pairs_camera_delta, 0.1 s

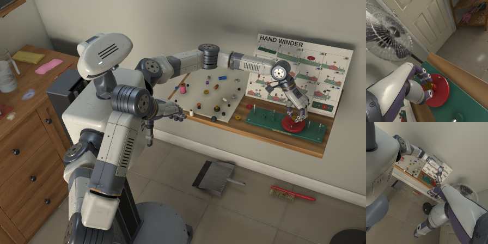R -61 19 1032, 8 71 70, 53 -63 57, 96, tips 15 -12 123, 21 106 124, 4 106 125, -13 107 122, -28 104 102. L 486 -20 1572, 9 71 70, -69 -46 56, 16, tips 14 -30 124, 25 -61 125, 7 -61 125, -10 -41 57, -22 -41 52. Base. Camera 1186, -9 -71 -70

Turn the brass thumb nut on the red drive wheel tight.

R: position x=+0 y=+0 z=+0 | L: position x=-1 y=+1 z=+0 rotation rx=+2.2 ry=+17.1 rz=+16.7 grip=-15 thumb thumb_x=+5 thumb_y=-35 thumb_z=-17 index index_x=-5 index_y=+18 index_z=-8 middle middle_x=-2 middle_y=+18 middle_z=-9 ring ring_x=+0 ring_y=-1 ring_z=-1 little little_x=+0 little_y=-1 little_z=-1 | base forward=+0 left=+0 turn_left=+0.0
